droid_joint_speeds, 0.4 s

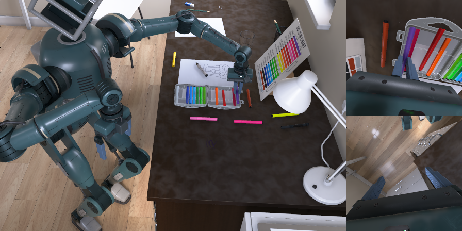R joints 114 52 -88 108 -69 105 -120, 400 -221 1064, -1 -1 -100, 0 100 -1, 110. L joints 79 65 -95 63 92 -75 119, 487 527 788, 0 0 -100, -86 -50 0, 11. Torso joints 329. Base. Camera 972 -772 1937, -39 60 -70, 83 55 1

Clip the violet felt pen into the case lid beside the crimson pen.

[0.00, 0.00, 0.00, 0.00, 0.00, 0.00, 0.00, 0.00, -0.04, -0.03, 0.00, -0.05, 0.01, 0.03, -0.02, 0.94, 0.000, 0.000, 0.000, 0.000]
